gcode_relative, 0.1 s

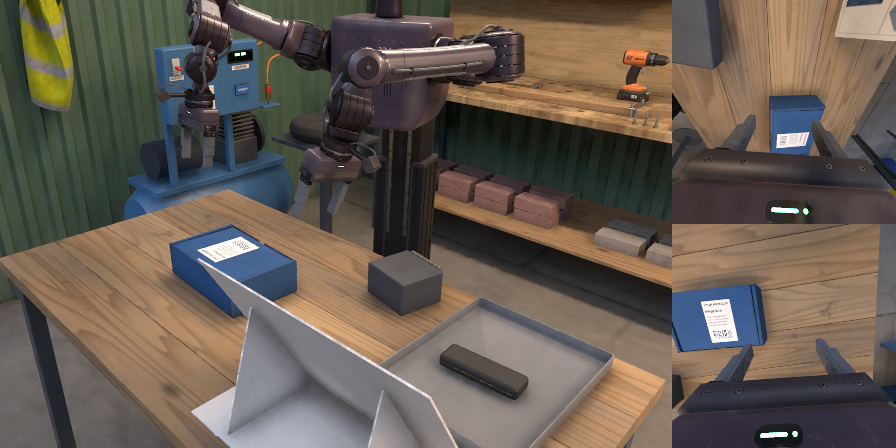R 521 -263 239, 14 -4 -99, -30 -95 0, 90. L 601 122 222, 11 -29 -95, 93 -30 20, 80. Base. Camera 1487 693 666, -78 -46 -41, -51 86 1

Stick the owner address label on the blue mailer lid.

M2
